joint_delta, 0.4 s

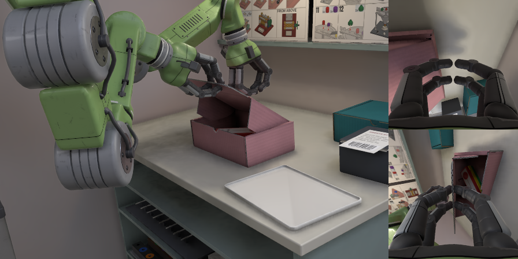R joints -52 -25 30 121 112 98 11, 441 17 1076, 83 8 -56, -56 1 -83, 0, tips 19 -6 146, 18 6 146, -18 7 146, -18 -6 146. L joints -6 26 19 71 138 130 -43, 640 113 998, 21 -11 -97, 98 -6 21, 3, tips 18 10 130, 18 -9 131, -18 -9 131, -18 9 131. Torso joints 800. Base. Camera -110 -805 1273, 49 82 -29, 84 -53 -12

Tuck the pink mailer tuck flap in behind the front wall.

R466486447508455395611500t500519489i500469481m500470481r500531480 L446566439430589409559501t500500500i500500500m500500500r500500500 B500500500
